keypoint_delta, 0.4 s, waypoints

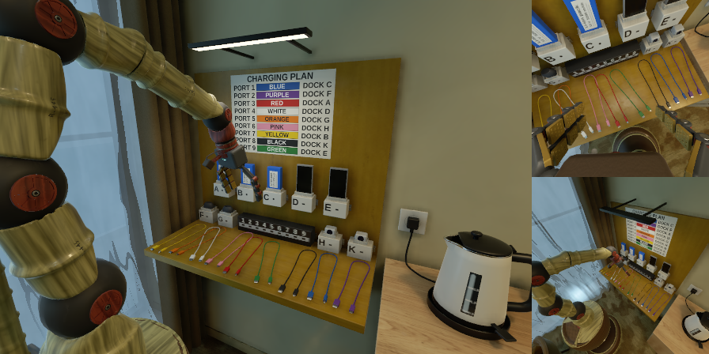R -71 284 824, 24 93 26, 72 1 -69, 129. Base. Camera 552, 0 26 97, 100 0 0

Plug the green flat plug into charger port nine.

R501534504581504480448503445
